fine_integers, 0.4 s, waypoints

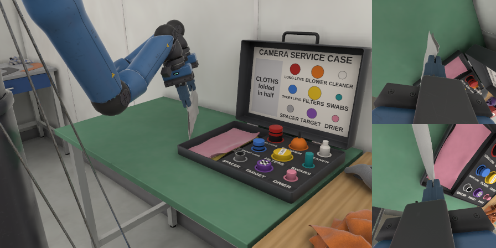R 441 108 162, 22 -9 -97, 90 -37 24, 2. L 517 293 162, 22 -9 -97, 90 -37 24, 2. Base. Camera 159 -922 498, 24 90 -36, 96 -28 -6
44110,10822,16240,24391,16364,1938,233,51680,29288,16186,24368,16305,1995,229,0,0,0

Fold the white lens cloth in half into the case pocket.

43368,13642,16240,23814,17285,2125,0,49637,33006,16186,24353,16374,1989,0,2,0,-699
